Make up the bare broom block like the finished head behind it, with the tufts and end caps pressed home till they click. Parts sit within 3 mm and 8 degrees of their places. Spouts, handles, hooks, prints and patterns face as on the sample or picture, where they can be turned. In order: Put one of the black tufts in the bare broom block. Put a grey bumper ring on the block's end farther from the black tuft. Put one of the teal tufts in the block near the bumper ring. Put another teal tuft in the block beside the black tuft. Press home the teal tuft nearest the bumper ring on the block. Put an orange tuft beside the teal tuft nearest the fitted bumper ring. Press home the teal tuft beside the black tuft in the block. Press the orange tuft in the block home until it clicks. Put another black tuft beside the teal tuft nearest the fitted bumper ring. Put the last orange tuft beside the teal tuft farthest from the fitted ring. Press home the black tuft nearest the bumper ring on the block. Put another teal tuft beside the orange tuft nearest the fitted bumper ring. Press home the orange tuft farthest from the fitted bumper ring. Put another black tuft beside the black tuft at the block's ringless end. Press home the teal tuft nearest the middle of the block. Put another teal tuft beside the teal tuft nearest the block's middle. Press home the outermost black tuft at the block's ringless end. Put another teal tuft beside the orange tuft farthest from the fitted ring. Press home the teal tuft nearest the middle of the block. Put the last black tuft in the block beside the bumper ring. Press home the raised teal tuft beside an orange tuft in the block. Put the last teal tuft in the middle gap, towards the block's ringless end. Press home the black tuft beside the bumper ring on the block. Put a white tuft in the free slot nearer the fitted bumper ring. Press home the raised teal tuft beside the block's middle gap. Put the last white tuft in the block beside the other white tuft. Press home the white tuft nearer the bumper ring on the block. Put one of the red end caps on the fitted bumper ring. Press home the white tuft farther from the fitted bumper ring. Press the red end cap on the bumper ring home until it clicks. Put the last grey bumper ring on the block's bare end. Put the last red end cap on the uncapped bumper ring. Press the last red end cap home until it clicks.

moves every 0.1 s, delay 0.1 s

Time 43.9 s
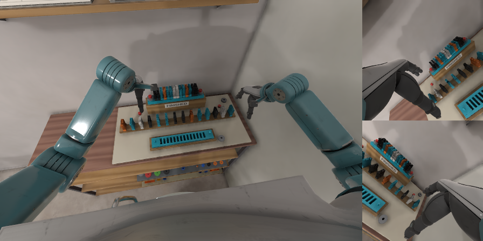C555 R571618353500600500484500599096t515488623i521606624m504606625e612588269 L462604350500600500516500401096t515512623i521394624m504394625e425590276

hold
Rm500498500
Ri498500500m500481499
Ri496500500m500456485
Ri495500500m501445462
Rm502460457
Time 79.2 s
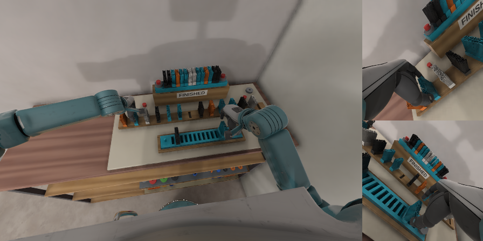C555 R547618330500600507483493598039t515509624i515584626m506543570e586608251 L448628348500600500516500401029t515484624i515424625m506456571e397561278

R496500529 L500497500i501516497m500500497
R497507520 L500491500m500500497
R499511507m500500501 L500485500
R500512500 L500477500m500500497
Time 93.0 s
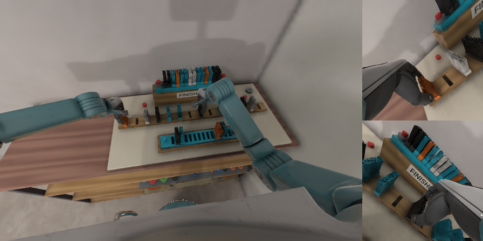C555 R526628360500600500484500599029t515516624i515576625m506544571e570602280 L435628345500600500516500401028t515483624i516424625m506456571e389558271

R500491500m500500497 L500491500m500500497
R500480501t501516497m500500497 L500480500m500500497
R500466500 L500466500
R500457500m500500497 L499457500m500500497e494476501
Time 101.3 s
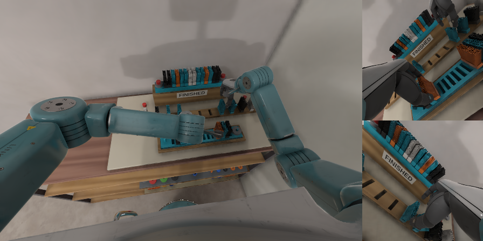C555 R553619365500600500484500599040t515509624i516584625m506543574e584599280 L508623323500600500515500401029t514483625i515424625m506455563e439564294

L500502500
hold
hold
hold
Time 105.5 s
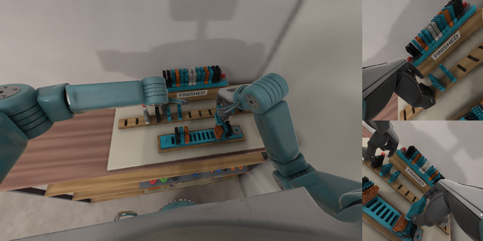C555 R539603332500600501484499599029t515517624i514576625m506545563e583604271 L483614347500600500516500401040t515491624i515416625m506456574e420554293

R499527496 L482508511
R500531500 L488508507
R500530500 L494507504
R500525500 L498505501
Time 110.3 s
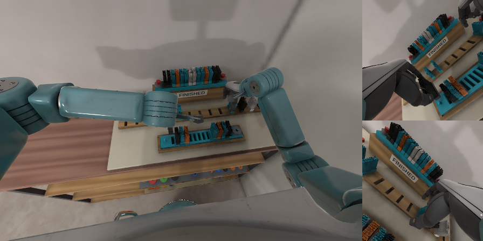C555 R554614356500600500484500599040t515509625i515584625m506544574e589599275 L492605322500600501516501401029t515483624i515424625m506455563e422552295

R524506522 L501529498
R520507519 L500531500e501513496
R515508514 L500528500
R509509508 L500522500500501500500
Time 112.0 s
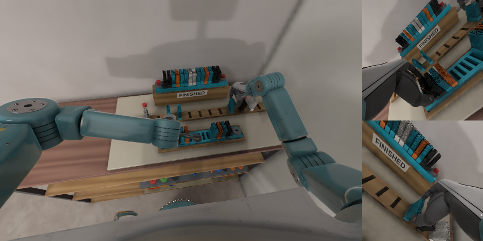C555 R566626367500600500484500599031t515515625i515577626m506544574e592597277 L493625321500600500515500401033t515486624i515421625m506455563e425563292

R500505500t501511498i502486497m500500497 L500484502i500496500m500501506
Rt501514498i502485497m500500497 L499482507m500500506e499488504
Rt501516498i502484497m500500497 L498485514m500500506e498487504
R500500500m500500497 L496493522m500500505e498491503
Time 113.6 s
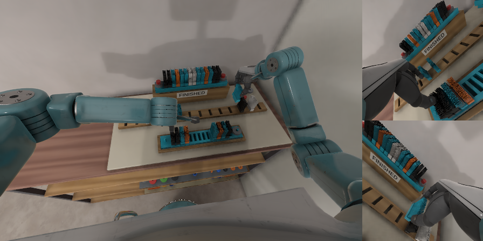C555 R566605367500600500484500599030t515515624i516575625m506545563e593592284 L491617331500600499515499401038t516490624i515416625m506457574e423557293

hold
R499499499 L500500501
R496496495t502516497 L499497504
R491493489 L498494509
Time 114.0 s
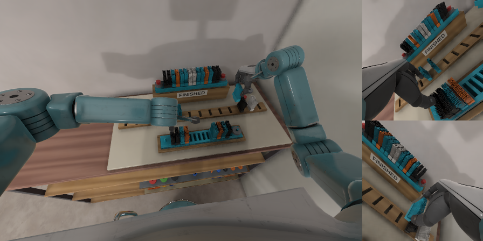C555 R565604366500600500484500599030t515515624i516575625m506545563e593591284 L491617332500600500515500401039t515491624i515416625m506457574e423557294

R481494478 L497494514e500492502
R472496469 L496495519500499500500
R468498463 L495496525
R467500462 L495498530
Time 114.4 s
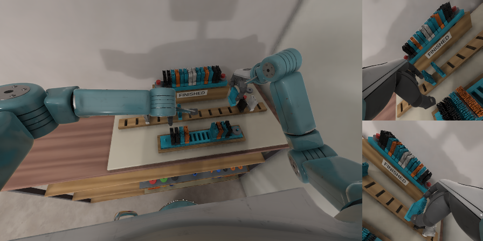C555 R556602356500600501484499599029t516515624i516575625m506545563e592594282 L490614338500600500516500401039t515491624i515416625m506457574e424555294

R467500462 L494502529
R467500462 L495506525
R467501462 L496508520
R468503464 L497508515e505500501
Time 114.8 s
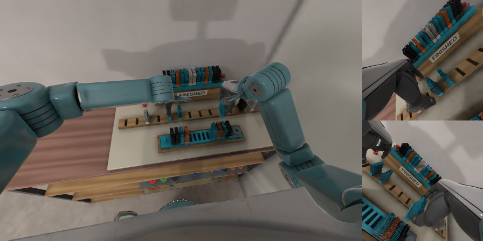C555 R542602339500600501484499599029t516515624i516575625m506545563e587599277 L488616350500600500516500401039t515491624i515416625m506457574e425555295

R475508471 L498507509
R483513480 L500505504
R492521490 L501504501
R498527497 L500501501
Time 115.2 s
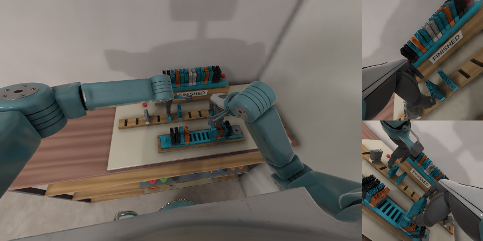C555 R533606328500600501484499599029t516515624i516575625m506545563e582604272 L487619354500600500516500401039t515491624i515416625m506457574e427555295

R500530500
R500529500 L500500500
R500525500 L500501500
R500519501
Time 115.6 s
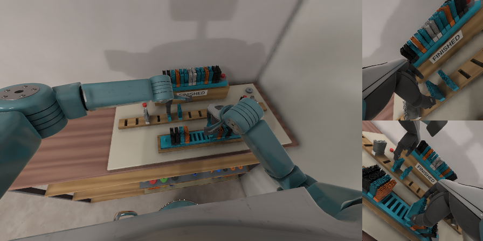C555 R532619328500600500484500599029t516515624i516575625m506545563e585606263 L487619354500600500516500401039t515491624i515416625m506457574e427555295

R500514501 L500501501
R500510500
R500506500
hold
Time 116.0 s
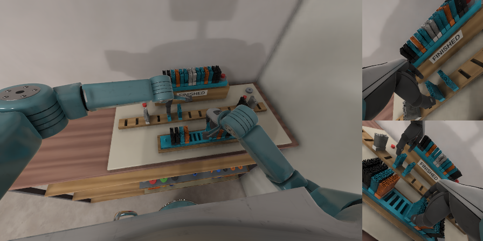C555 R532624328500600500484500599030t516515624i516575625m506545563e586606260 L487619354500600500516500401039t515491624i515416625m506457574e427556295

hold
hold
R500500500500501500500t500508499i500492499 L500507500
Rt499500500i500499500 L500513500t500498500i501503500
Rt500499500i500501500 L500515500t500492500i501509500
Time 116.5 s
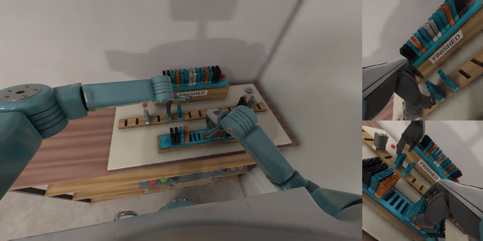C555 R532625328500600500484500599030t516515624i515575625m506545563e586606259 L487620354500600500516500401039t515491624i515416625m506457574e428556295

Rt500499500i500502500 L499513500t500498500i500501500
R500499500t500499500i500502500 L500512500t500495500i500505500m500500499
R500496500t500498500i500502500 L500511500t501491499i501510499m500500497
R500490500t500495500i500506500m500499504 L500507500t501484498i502516498
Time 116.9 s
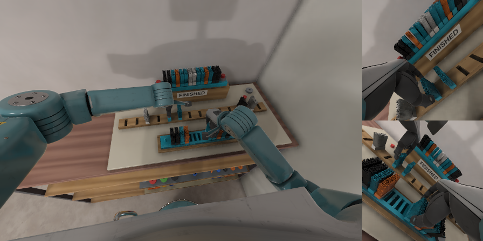C555 R532624328500600500484500599033t516513624i515577625m506545563e586606260 L487626354500600500516500401033t515487625i515421625m506457574e429560294

R500484501t500496500i500506500m500499506 L500504499t501485498m500500497
R499483507t500498500i500505500m500500506 L500504500t501484498i501515498m500500497
R498487514m500500506 Lm500500497
R497493522m500500506 L500502499m500500497
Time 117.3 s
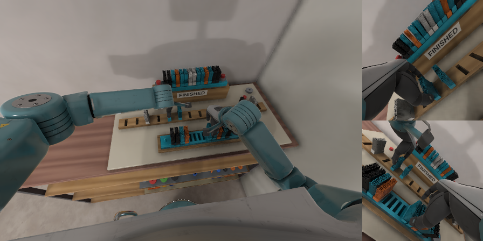C555 R532619329500600500485500599040t515509624i515583625m506544568e584606263 L487627354500600500516500401029t515484624i516424625m506457570e429560294

R497500526 L500499499m500500497
R498506519 L500494500
R499511507 L500487500i502516497m500500497
R500512500 L500477500e496485504
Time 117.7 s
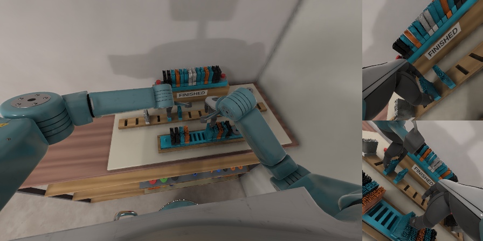C555 R531618338500600500485500599040t516509624i515584625m506544574e581605270 L487626354500600500516500401029t515484624i515424625m506457567e429560294

R500514498 L499471500
R500515499t500501501 L500470501m500499498
R501513498t500502501 L501470501
R501504498 L501472501
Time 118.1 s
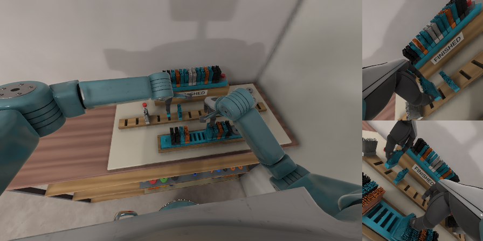C555 R531619339500600499484501599041t515508624i515584625m506544574e581605270 L487615354500600500516500401029t515484624i515424625m506456564e427554296

R501495498 L500476501
R500493499 L500485501
hold
hold
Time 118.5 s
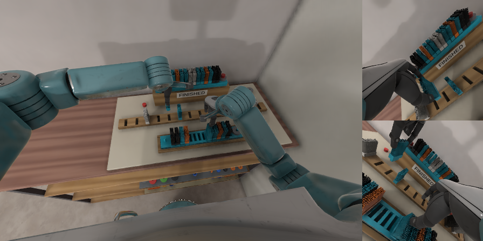C555 R531617338500600499484501599039t515510625i515584625m506544574e581604270 L487605354500600500516500401029t515484624i515424625m506456563e425549296

Rt500499500
hold
hold
L499500500
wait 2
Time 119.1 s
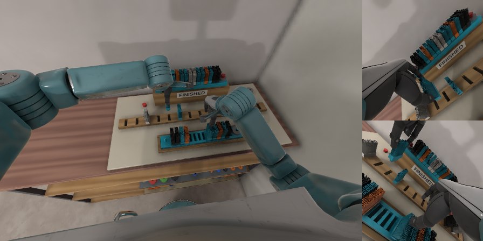C555 R531617338500600500484500599040t515509625i515584625m506544574e581605270 L487605354500600500516500401029t515484624i515424625m506456563e425549296

hold
R506497504 L504496495
R513493508 L509493489e504494502
R519493512 L519493479e509494503
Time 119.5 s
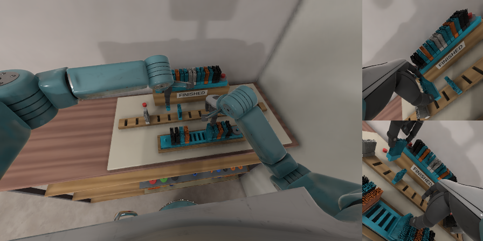C555 R533616339500600500484500599040t515509625i515584625m506544574e581604270 L488604352500600500516500401029t515484624i515424625m506456563e425549296

R523495514 L527495469500499500500
R527497517 L531498464
R531498520 L532500463
R532499521 L532502463
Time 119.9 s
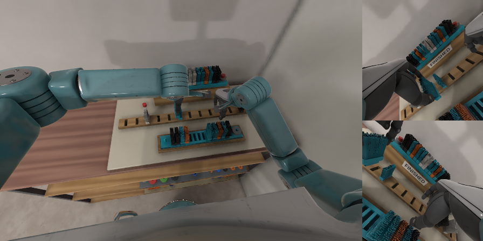C555 R543614346500600500484500599040t515509625i515584625m506544574e587602273 L499602340500600501517500401029t515484624i516424625m506456563e431548297

R533500521 L530503465e527503502
R533500521 L524507472
R532500521 L516512481499499500500e517515497
R532500521 L508521491e509525494
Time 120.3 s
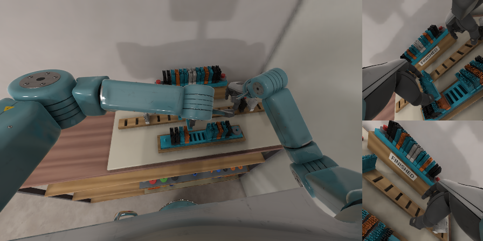C555 R557614355500600500484500599040t515509625i515584625m506544574e593598275 L511604326500600500517500401029t515484624i516424625m506456563e441550298

R532500521 L502527497e503529492
R531502520 L500530499e500533490
R529505518 L500529501e500534488
R525507516 L500525501e500525490
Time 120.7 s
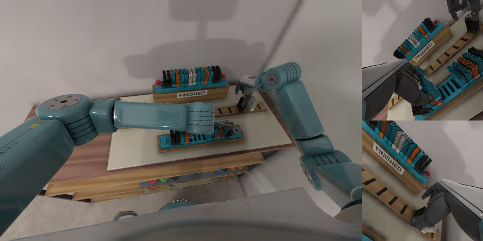C555 R570615364500600500484500599040t515509625i515584625m506544574e598594277 L512616325500600499518499402029t515484624i516424625m506456563e443562295

R520507513 L500520500e500518491
R514509508 L500515499e500515492
R508509505 L499510500e500512494
R504506502 L499505501501500500500
